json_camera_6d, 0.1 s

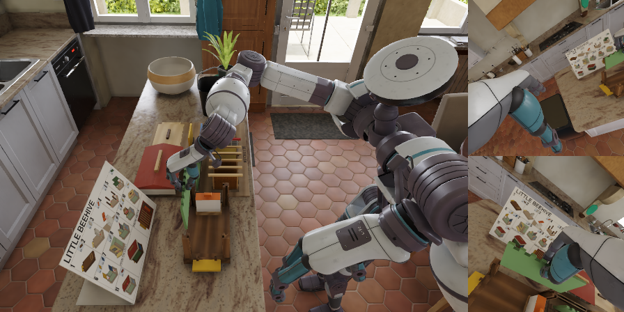R -170 101 1027, -4 73 68, -100 -2 -3, 3, tips 21 45 153, 30 67 155, 6 69 154. L 145 209 514, -2 75 66, 99 -8 11, 119, tips 21 14 152, 30 -130 154, 6 -130 154. Base. Camera 1986, 2 -75 -66
{"right": {"position": [-0.170, 0.101, 1.027], "rotation": [0.011, 0.681, -0.732, -0.999, -0.019, -0.032], "gripper": 0.003, "thumb": [0.021, 0.045, 0.153], "index": [0.030, 0.067, 0.155], "middle": [0.006, 0.069, 0.154]}, "left": {"position": [0.145, 0.209, 0.514], "rotation": [-0.138, -0.656, 0.742, 0.990, -0.080, 0.113], "gripper": 0.119, "thumb": [0.021, 0.014, 0.152], "index": [0.030, -0.130, 0.154], "middle": [0.006, -0.130, 0.154]}, "base": [0.000, 0.000, 0.000]}

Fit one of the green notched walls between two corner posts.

{"right": {"position": [-0.170, 0.112, 1.030], "rotation": [0.013, 0.678, -0.735, -0.999, -0.020, -0.036], "gripper": 0.001, "thumb": [0.023, 0.059, 0.148], "index": [0.029, 0.057, 0.151], "middle": [0.007, 0.065, 0.152]}, "left": {"position": [0.145, 0.208, 0.514], "rotation": [-0.138, -0.656, 0.742, 0.990, -0.080, 0.113], "gripper": 0.119, "thumb": [0.021, 0.014, 0.152], "index": [0.030, -0.130, 0.154], "middle": [0.006, -0.130, 0.154]}, "base": [0.000, 0.000, 0.000]}
